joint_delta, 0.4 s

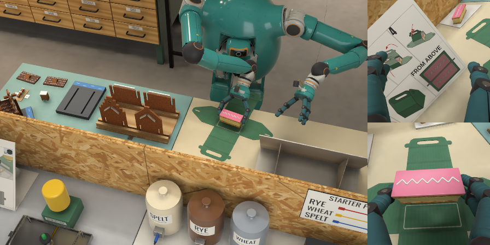R joints 109 13 -102 114 -132 103 53, 417 35 905, 78 -18 -60, -22 -97 -1, 97, tips 0 -59 146, 12 55 147, -12 56 147. L joints 12 78 4 132 56 -40 85, 495 284 1050, 82 -38 -42, -56 -64 -52, 126, tips 0 75 145, 12 -74 147, -12 -74 147. Torso joints 467. Base. Camera 1787 209 2454, -63 -18 -76, -25 97 -3

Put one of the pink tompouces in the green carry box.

R509497487497505485509484t500503500i500497500m500498500 L499501503501501500500500 B500500500
